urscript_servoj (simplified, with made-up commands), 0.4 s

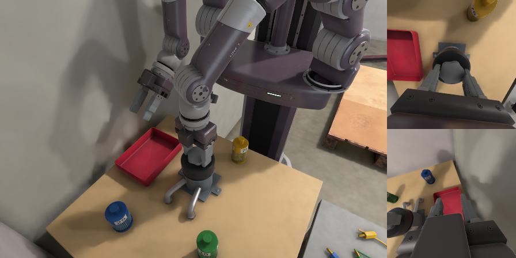R joints 8 0 39 136 0 -47 0, 419 -242 180, 78 -11 -62, -14 -99 0, 44. L joints -30 27 28 82 -1 43 22, 439 -32 134, 1 0 -100, 15 99 0, 54. Torso joints 614. Base. Camera 758 194 625, -57 -42 -71, -54 84 -5
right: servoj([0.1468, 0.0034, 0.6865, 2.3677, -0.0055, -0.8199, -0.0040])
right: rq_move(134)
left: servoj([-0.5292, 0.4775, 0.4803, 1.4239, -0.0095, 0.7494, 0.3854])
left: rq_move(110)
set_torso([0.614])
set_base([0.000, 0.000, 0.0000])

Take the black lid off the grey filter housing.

right: servoj([0.1477, 0.0037, 0.6869, 2.3674, -0.0068, -0.8203, -0.0035])
left: servoj([-0.5215, 0.4703, 0.4807, 1.4333, 0.0134, 0.7451, 1.2654])
left: rq_move(136)
set_base([0.000, 0.000, -0.0001])
